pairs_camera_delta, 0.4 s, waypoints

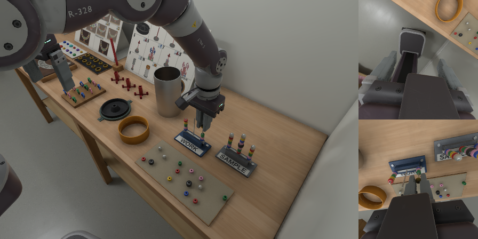R 76 16 666, 1 72 70, 75 46 -48, 13. L -318 -98 532, 1 71 70, 93 26 -27, 94. Base. Camera 592, -1 -71 -70

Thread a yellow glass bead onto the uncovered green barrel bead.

R: position x=+0 y=+13 z=+12 rotation rx=+0.1 ry=+0.1 rz=-0.1 grip=-3 | L: position x=+0 y=+0 z=+0 | base forward=+0 left=+0 turn_left=+0.0
